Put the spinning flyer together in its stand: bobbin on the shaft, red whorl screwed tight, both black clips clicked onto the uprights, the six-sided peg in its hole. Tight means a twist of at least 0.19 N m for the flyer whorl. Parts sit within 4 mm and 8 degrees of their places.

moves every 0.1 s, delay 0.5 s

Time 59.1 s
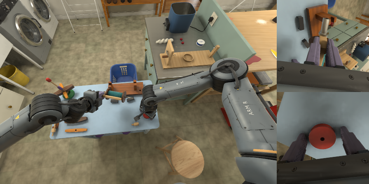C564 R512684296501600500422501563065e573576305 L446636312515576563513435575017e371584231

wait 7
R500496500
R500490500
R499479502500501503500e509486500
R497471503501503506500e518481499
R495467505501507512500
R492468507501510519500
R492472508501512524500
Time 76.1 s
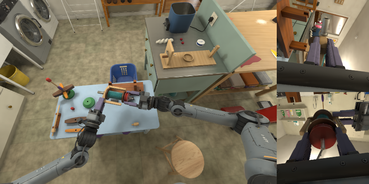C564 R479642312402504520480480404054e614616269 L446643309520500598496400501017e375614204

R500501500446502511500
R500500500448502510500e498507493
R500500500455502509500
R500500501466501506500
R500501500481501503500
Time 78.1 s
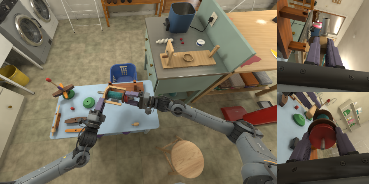C564 R478642312402503520506409541054e612624260 L446643309519499598497400500017e375613205

R500500501556498489500
R501500501558498488500 L500499500500500499500
R500500499558498488500
R500499500557498488500e502489511 L500499500498500499500
R500500501557498488500 L500498501496500500500
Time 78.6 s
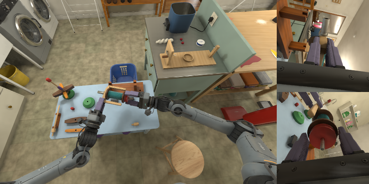C564 R478642311402504520499401516066e613622262 L446643309520499598497400500017e375613205

R500500501558498488500 L500497501494500501500
R499500500557498488500 L500496500492500501500
R500500500557498488500 L500496500491501501500
R500500500557498488500e501490510 L500496501489501501500
R500500500557498488500 L500495501488500502500
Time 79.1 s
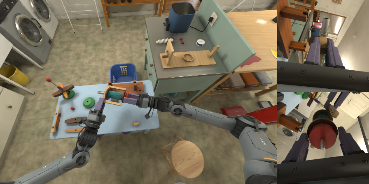C564 R479642311402503520482443420066e613617268 L446643309520502598497400502017e374612205

R500499501558498488500 L501494502487500502500
R500500500558499488500 L501495502485501502500
R500501500557499488500e499491508 L501495502485501502500
R500500500557498488500 L500495502485501503500
R500500501558498488500 L501494502485501503500
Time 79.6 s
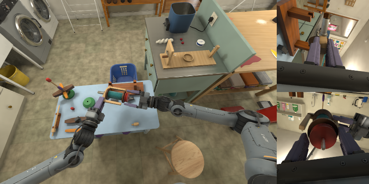C564 R479642312402503519486557419066e614612272 L446641310520523595501403523017e370605205

R500500500558498488500 L500495502485501502500
R500500499557498488500 L500496502486500502500
R500499500557498488500e497490509 L500497503486500502500
R500500500557498488500 L500497502488500502500
R500500501558498488500 L500498502489500502500
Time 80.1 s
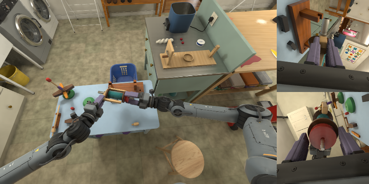C564 R479642312402503520504600504066e613608276 L447639311519548586507412547017e366593210

R500501500558498488500 L501499501491500501500
R500500500557498488500 L501499502493500500500
R500500500557498488500e496490509 L500499501495500500500
R500500500552498489500
R500499501531499493500 L501499500499500500500
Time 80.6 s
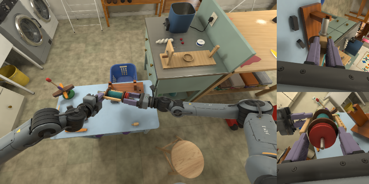C564 R479642312402503520520540590066e612604280 L446637312516568571511427567017e369587225

R499500499510500498500
hold
R500500500
L500499500
hold
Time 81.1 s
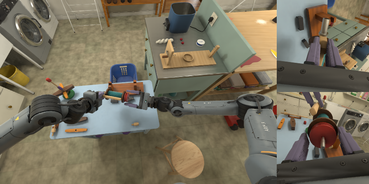C564 R479642312402503520514442580066e610600284 L446636312515575564512434574017e371585230

L501499500
R501500500
hold
hold
hold
hold
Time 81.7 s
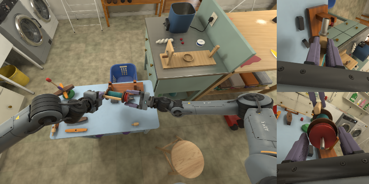C564 R479642312402503520514439578066e610600284 L446636312515576563513435575017e371585231

R499500500500500500494
hold
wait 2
R500500500500500500494
hold
R500500500500500500494
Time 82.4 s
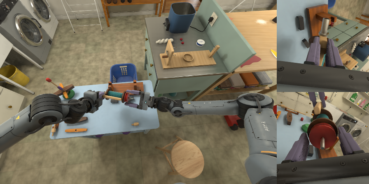C564 R479642312402503520514439578066e610600284 L447636312515576564513435575017e371585231

hold
R500500500498500500500
R500500500488500502500 L500499500501500499500
R500500500476500505500 L500499500503500499500
R500500500462501508500 L500500499505500499500
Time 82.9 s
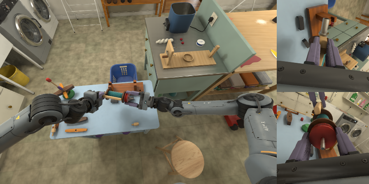C564 R479642312402503520514439578055e610600284 L447636312515576564513435575017e371585231

R500500500451502510500 L500500498507500498500
R500500500447502511500e502506495 L500501498508500498500
R500500500446502512500 L500501498510500498500
R500499500446502511500 L501502498512500497500
R499500499446502511500 L501503497513500496500
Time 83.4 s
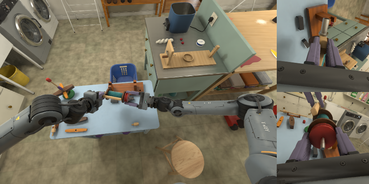C564 R479642312402503520518471594055e611602282 L447636312515573566512432572017e370586229

R499500500446502512500 L501503497514500496500
R499499500447502512500e500507495 L500502497516500497500
R499499500447502512500 L500502497516500496500
R499500501446503511500 L500503498516500496500
R500500501446503511500 L500504499516500497500e507519494
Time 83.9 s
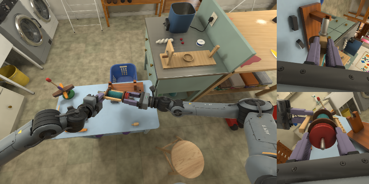C564 R479642311402504520517568571055e613605279 L447638311518559579508419558017e366591215

R500500501446502511500 L501503499516500497500
R500500501446502511500 L500503499516500497500
R500501500446502511500e500507494 L500503499515500497500
R500501500446502511500 L500502499513500498500
R500500501447502511500 L500501500511499498500
